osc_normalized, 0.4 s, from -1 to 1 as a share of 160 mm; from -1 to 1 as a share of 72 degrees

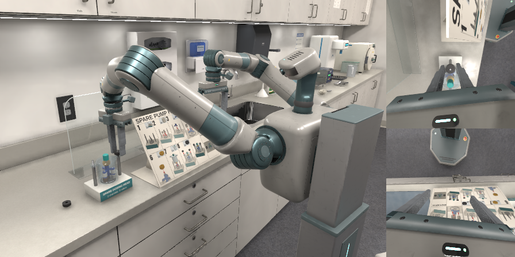R 435 79 235, 0 0 -100, 0 100 0, 128. L 534 489 152, 0 -1 -100, -94 -34 0, 37. Base. Camera -455 902 615, 73 -59 -34, -62 -78 0

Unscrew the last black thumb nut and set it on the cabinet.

[0.001, -0.001, 0.000, 0.000, 0.000, 0.000, -1.00, 0.004, 0.001, -0.001, -0.002, 0.001, -0.660, 0.42, 0.000, 0.000, 0.000]
